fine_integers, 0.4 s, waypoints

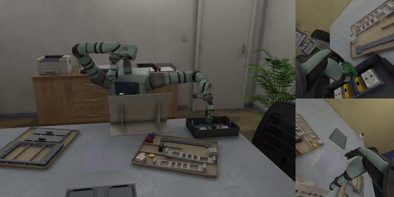R 486 4 383, 0 0 -100, 100 0 0, 81, tips 13 -10 103, 18 89 104, 3 90 105. L 406 590 127, 0 -1 -100, -91 -42 0, 25, tips 14 -12 105, 12 -63 105, 5 -37 53. Base. Camera 1909 396 742, -94 -13 -31, -13 99 0
48638,419,38341,22220,22176,-12,8060,1262,-1035,10330,1783,8898,10428,340,8963,10528,40647,58998,12688,26439,-16824,131,2506,1358,-1247,10469,1193,-6287,10510,543,-3740,5312,0,0,0

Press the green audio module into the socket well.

48640,407,38341,22233,22195,-20,8060,1258,-1031,10331,1784,8896,10429,337,8961,10529,36941,63470,8184,25133,-18818,-38,955,1721,-5241,8959,1907,-2379,8718,544,-3692,5341,-1,-1,1
